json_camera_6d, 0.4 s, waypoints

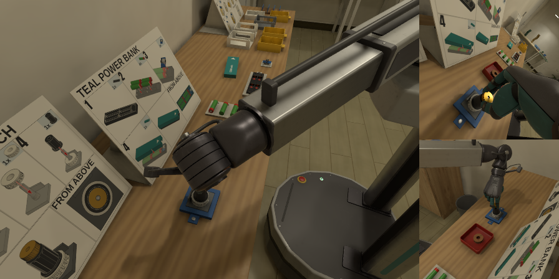R -23 101 592, -2 73 69, 7 -68 73, 17, tips 14 30 122, 24 60 122, 6 65 123, -8 28 64, -17 31 56. Camera 1358, 1 -73 -68
{"arm": {"position": [-0.023, 0.101, 0.592], "rotation": [-0.997, -0.066, 0.037, 0.072, -0.684, 0.726], "gripper": 0.017, "thumb": [0.014, 0.030, 0.122], "index": [0.024, 0.060, 0.122], "middle": [0.006, 0.065, 0.123], "ring": [-0.008, 0.028, 0.064], "little": [-0.017, 0.031, 0.056]}}

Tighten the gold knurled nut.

{"arm": {"position": [-0.023, 0.098, 0.588], "rotation": [-0.998, -0.052, 0.023, 0.052, -0.680, 0.731], "gripper": 0.020, "thumb": [0.014, 0.030, 0.122], "index": [0.024, 0.062, 0.123], "middle": [0.007, 0.067, 0.123], "ring": [-0.008, 0.029, 0.065], "little": [-0.018, 0.031, 0.056]}}
